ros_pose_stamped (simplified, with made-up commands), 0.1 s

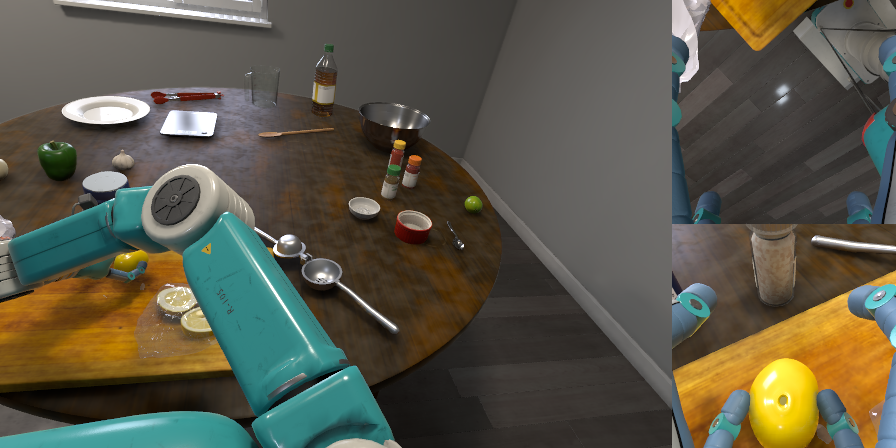R 571 -26 1003, 74 -51 -44, -66 -40 -64, 82, tips 0 -57 123, 55 0 123, 0 39 123, -39 0 123. L 351 188 1210, 0 0 -100, 0 -100 0, 126, tips 0 73 123, 73 0 123, 0 -73 123, -73 0 123. Camera -46 -190 1487, 77 -28 -57, -25 -96 13
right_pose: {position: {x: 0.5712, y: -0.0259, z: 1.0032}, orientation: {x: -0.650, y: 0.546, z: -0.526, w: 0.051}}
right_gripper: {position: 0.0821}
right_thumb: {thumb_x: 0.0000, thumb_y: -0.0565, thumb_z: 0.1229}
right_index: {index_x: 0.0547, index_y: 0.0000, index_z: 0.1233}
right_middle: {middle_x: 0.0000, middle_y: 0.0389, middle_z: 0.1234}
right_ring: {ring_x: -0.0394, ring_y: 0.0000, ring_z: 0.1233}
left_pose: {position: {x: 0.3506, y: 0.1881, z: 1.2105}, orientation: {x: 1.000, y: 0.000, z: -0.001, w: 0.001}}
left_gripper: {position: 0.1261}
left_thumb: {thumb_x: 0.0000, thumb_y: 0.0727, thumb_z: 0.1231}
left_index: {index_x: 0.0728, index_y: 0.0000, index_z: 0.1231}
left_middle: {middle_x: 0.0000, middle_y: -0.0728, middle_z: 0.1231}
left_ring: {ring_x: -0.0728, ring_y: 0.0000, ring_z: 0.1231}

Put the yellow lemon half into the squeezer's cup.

right_pose: {position: {x: 0.5711, y: -0.0258, z: 1.0033}, orientation: {x: -0.650, y: 0.546, z: -0.526, w: 0.051}}
right_gripper: {position: 0.0671}
right_thumb: {thumb_x: 0.0000, thumb_y: -0.0567, thumb_z: 0.1229}
right_index: {index_x: 0.0556, index_y: 0.0000, index_z: 0.1232}
right_middle: {middle_x: 0.0000, middle_y: 0.0348, middle_z: 0.1230}
right_ring: {ring_x: -0.0357, ring_y: 0.0000, ring_z: 0.1221}
